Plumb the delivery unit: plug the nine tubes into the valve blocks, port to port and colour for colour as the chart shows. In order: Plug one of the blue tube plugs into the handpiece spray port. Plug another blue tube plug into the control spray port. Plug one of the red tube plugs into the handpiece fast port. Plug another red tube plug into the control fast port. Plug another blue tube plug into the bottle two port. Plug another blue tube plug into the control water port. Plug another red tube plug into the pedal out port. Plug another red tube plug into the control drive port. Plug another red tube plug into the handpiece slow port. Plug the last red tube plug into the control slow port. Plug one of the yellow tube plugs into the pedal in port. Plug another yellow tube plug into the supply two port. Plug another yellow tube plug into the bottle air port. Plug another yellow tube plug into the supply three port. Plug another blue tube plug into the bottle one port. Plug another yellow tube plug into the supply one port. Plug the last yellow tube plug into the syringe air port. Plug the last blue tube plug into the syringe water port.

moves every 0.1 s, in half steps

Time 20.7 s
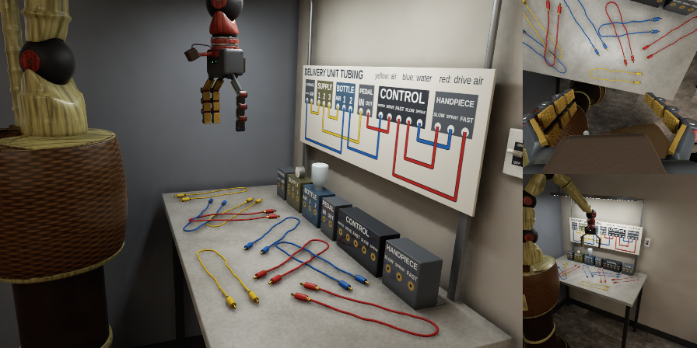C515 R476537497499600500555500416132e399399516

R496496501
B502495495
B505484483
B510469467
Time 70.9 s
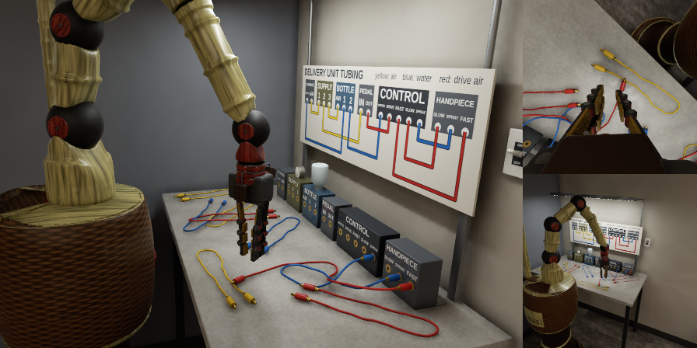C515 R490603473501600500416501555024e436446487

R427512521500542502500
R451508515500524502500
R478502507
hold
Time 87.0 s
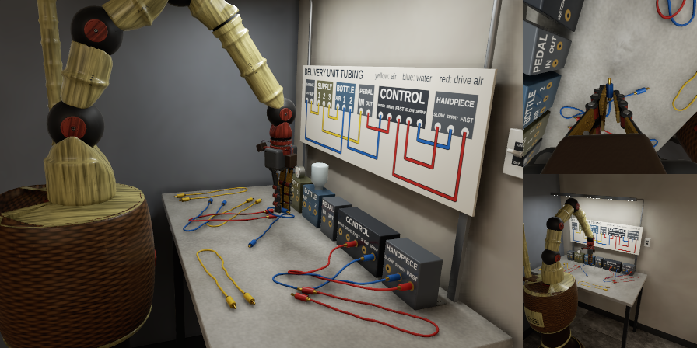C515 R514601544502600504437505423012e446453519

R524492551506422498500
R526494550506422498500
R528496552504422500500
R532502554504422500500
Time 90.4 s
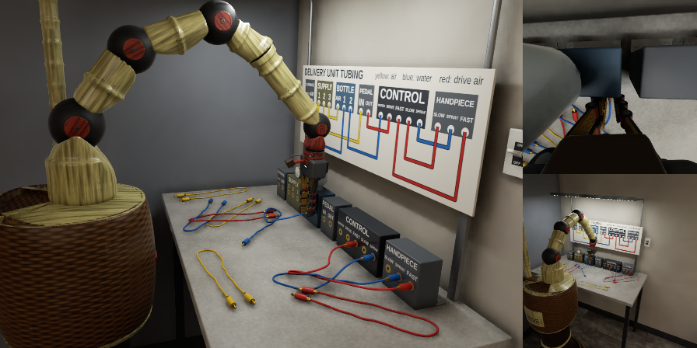C515 R537614569497600509534510406012e466474533

R498494496500500500511
hold
R500494496
R498492496
R496476494
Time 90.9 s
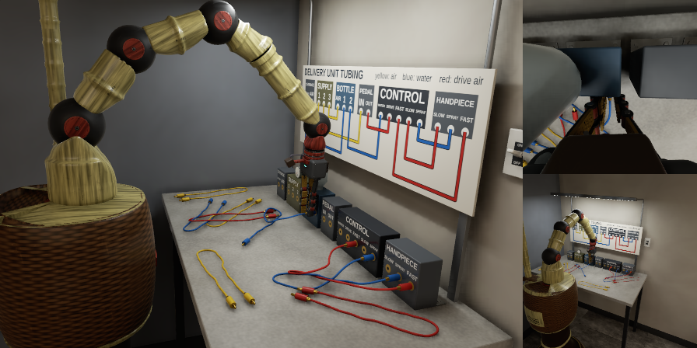C515 R537613568496600509534510406017e466473532

R489458489
R473446482
R454446473500508500500
R441460464498532500500
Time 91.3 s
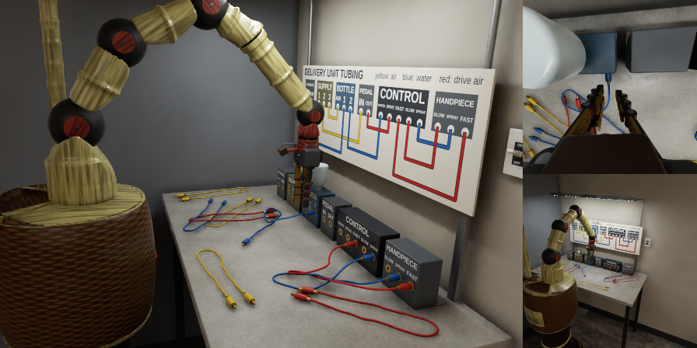C515 R531603564498600510529510405024e460465529

R435478454498558500500
R439490454496572500500
R447494460496576502500
R453498465496574502500
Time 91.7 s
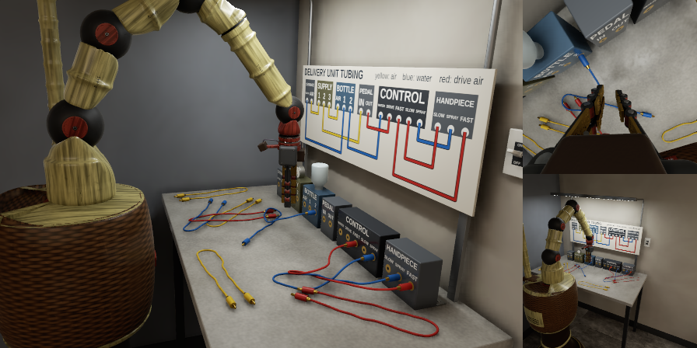C515 R518601555502600507477508403024e450456525

R455498465498574502500
R455496465498574502500
R457496465498576502500
R458498467496576504500
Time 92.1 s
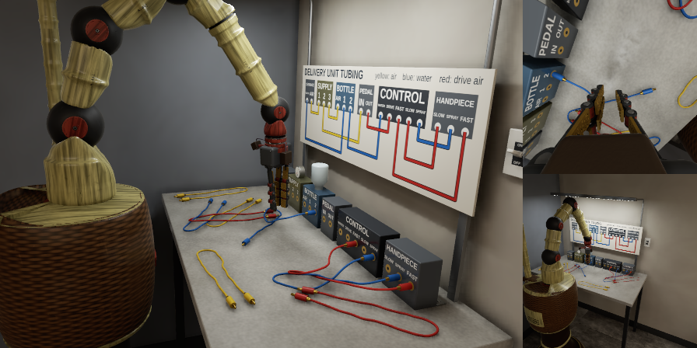C515 R509601548505600504429506429024e444451522

R458502469498574504500
R458502469498574504500
R457502465498576504500
R457502463498576504500
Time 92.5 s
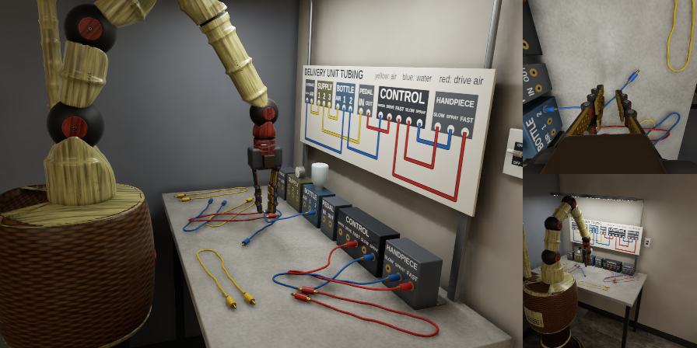C515 R501602542503600501403503477024e440449520

R453504463500574504500
R449506461500572504500
R447508460500568504500
R449508461500554502500
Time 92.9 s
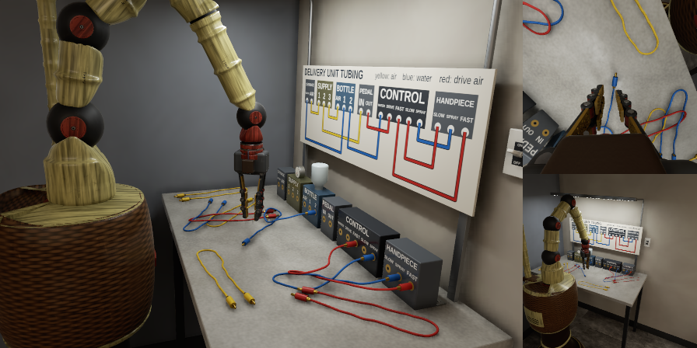C515 R490604534501600500404501528024e436447517

R458508467500536502500
R475504480500518502500
R491500493
hold
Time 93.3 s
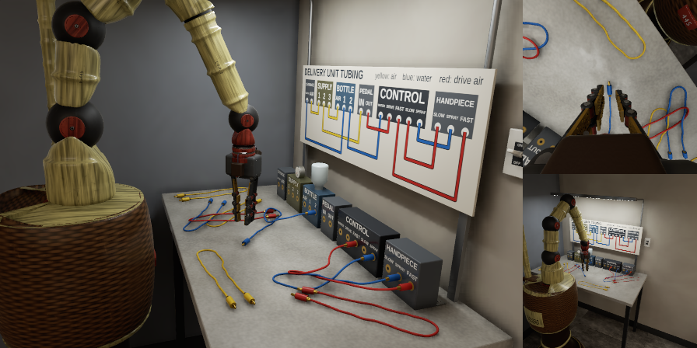C515 R486605530500600500408500539024e434446515

hold
hold
hold
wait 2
R502512506
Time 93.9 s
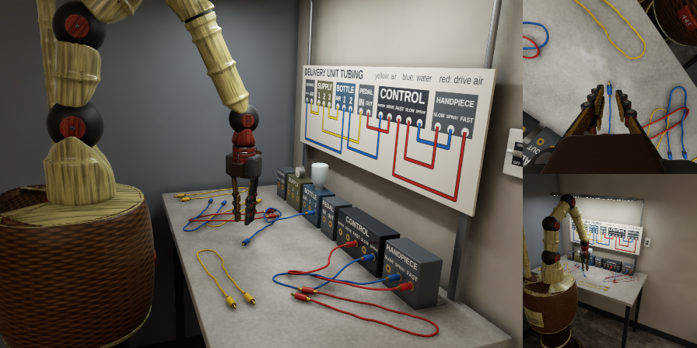C515 R486605531500600500408500539024e434446515

R507530516
R512548523
R514556525500498498500
R505554516
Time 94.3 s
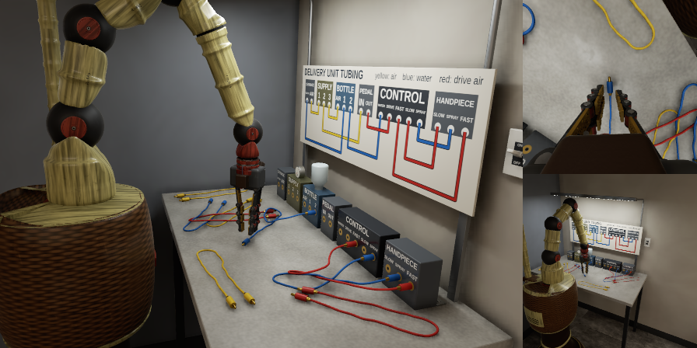C515 R489616536500600499408500538024e442452520

R500544506
R498530500
R498520498
R500510498
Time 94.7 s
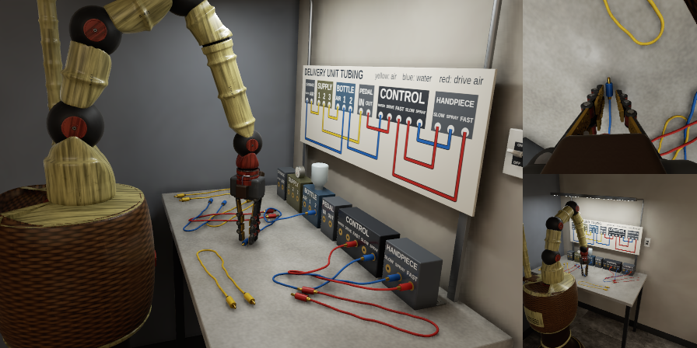C515 R489623536500600500408500538024e447458522

hold
hold
R498496498500500500476
hold
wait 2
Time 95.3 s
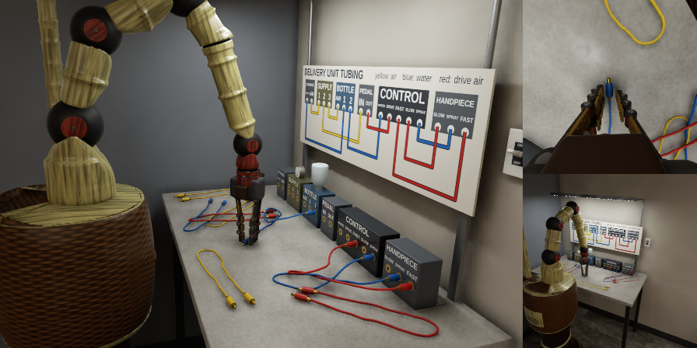C515 R489623536500600499408500538023e448458522

hold
hold
hold
hold
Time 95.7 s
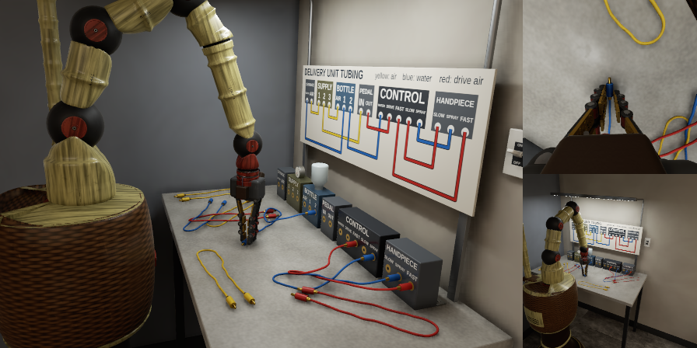C515 R489623536500600499408500538013e448458522

hold
hold
hold
hold
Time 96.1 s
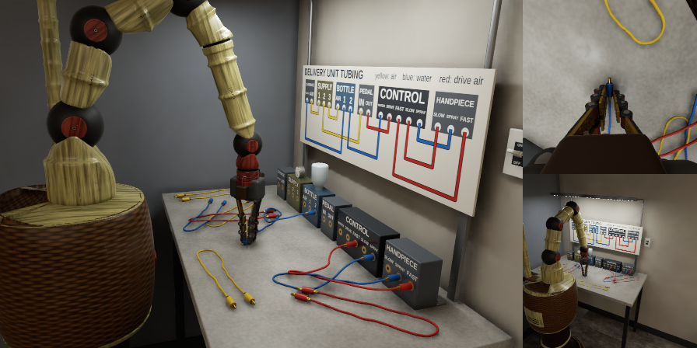C515 R489623536500600499408500538013e448458522

R500476498
R500454498500496500500
R500428496500480500500
R504416496500460500500
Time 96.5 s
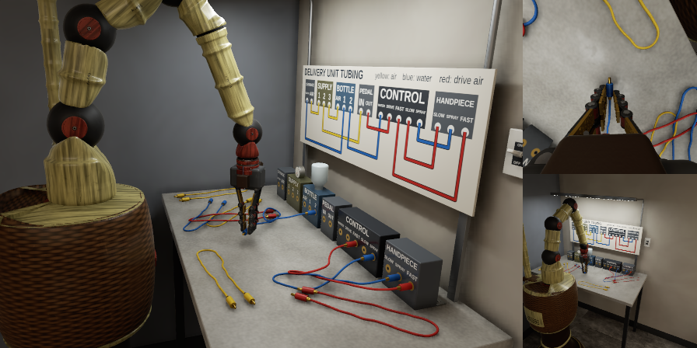C515 R489613536501600500404501529013e442453520

R523420490500442500500
R545440485500428502500
R559464482500424502500
R563482480500424502500
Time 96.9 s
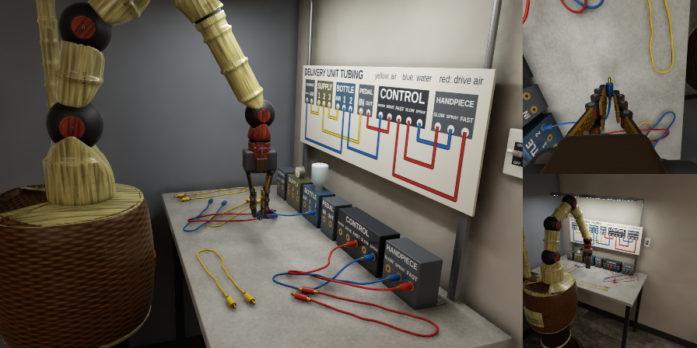C515 R498602534500600500403500478013e439448516

R561490480498422500500
R557492480498422498500
R555492482500424498500
R557492482500424498500
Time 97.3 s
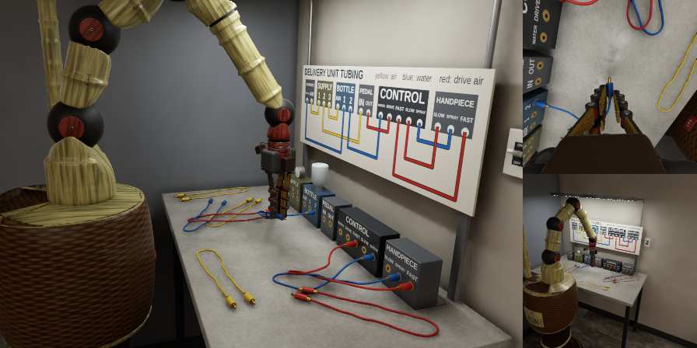C515 R511601530500600500430500429013e445451514

R559492482500424498500
R559494480500424500500
R561494480500424500500
R563496482500422498500
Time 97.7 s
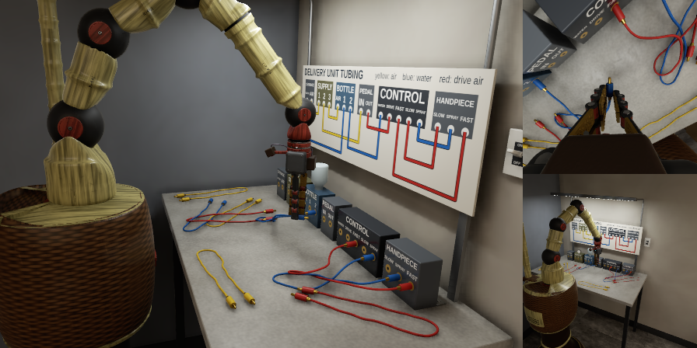C515 R525600526499600500479500402013e452455513

R567504481498422498500
R571512485498426498500
R564530494500440500500
R552542500500456498500
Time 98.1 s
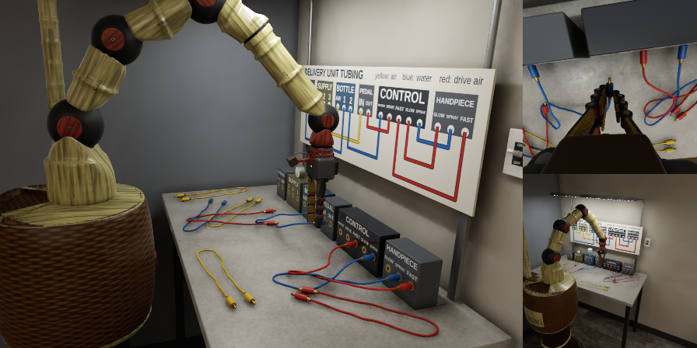C515 R539605524498600500527500404013e462463512

R536544506500476498500
R527532508
R519522507
R514514505
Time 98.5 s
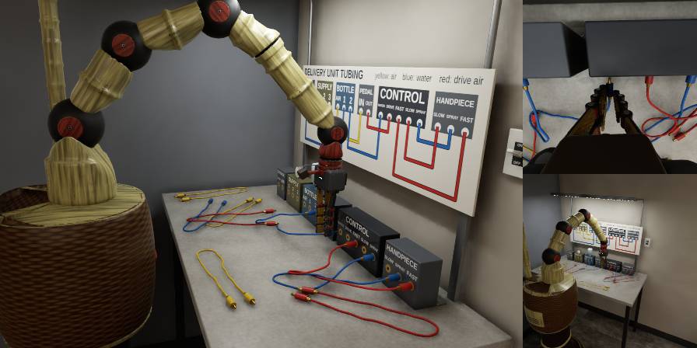C515 R545613526499600499534500406013e469471514

hold
R500500500
hold
hold
hold
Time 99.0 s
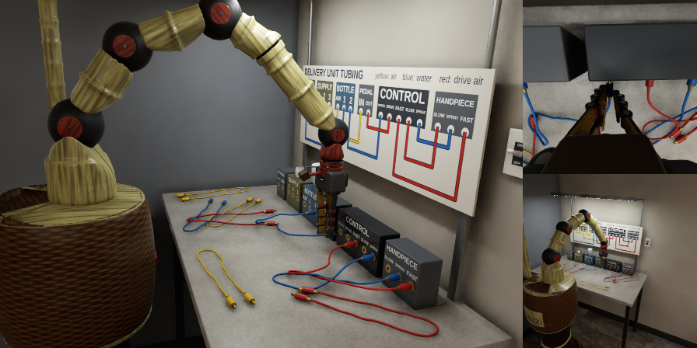C515 R546613526499600499534500406013e470472514

hold
hold
R496496504500498500500
R497494508500496502500
R500494506
